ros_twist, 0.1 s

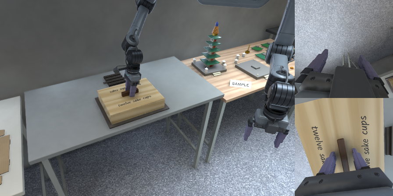R 183 -418 86, 12 -13 -98, -71 -71 0, 50. L 414 207 168, 0 0 -100, 0 -100 0, 94. Base. Camera 1051 -21 770, -75 -26 -61, -32 95 0

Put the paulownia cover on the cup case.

right_twist: {linear: {x: 0.000, y: -0.001, z: 0.047}, angular: {x: 0.00, y: 0.00, z: 0.00}}
right_gripper: {position: 0.050}
left_twist: {linear: {x: 0.000, y: 0.000, z: 0.000}, angular: {x: 0.00, y: 0.00, z: 0.00}}
left_gripper: {position: 0.094}
cmd_vel: {linear: {x: 0.000, y: 0.000}, angular: {z: 0.00}}
